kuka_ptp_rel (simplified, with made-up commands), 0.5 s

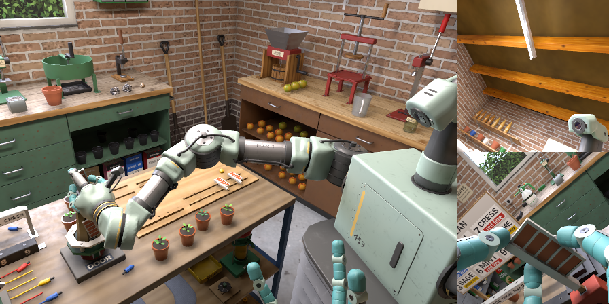R joints 96 24 -121 70 69 -130 -36, 706 -405 320, 44 -90 1, -28 -14 -95, 41, tips 0 -32 147, 29 17 147, -17 10 147. L joints 15 22 -10 135 -30 34 -88, 340 117 474, 5 -56 83, -6 82 56, 142, tips 0 82 147, 71 -41 147, -71 -41 147. Torso joints 400. Base. Camera 557 379 813, -27 -84 -48, -96 28 5

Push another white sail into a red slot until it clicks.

R: PTP_REL {A1 -0.66, A2 0.04, A3 0.00, A4 0.02, A5 -0.16, A6 -0.19, A7 0.66}
R: GRIP(26.0)
